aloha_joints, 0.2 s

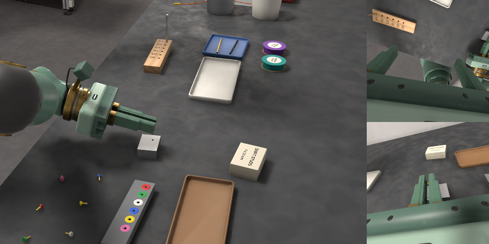R joints 98 7 -120 110 47 -125 -16, 563 -7 54, 97 0 -24, 0 -100 0, 6. L joints 126 45 -91 95 154 -129 98, 526 242 242, 0 0 -100, 0 -100 0, 110. Torso joints 211. Camera 679 -782 563, -6 84 -54, 100 9 3
[2.204, 0.789, -1.590, 1.658, 2.682, -2.258, 1.714, 1.00, 1.712, 0.126, -2.097, 1.924, 0.824, -2.179, -0.275, 0.06, 0.211]

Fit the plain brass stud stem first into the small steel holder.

[2.203, 0.789, -1.590, 1.658, 2.682, -2.258, 1.714, 1.00, 1.707, 0.123, -2.103, 1.916, 0.818, -2.172, -0.278, 0.04, 0.211]
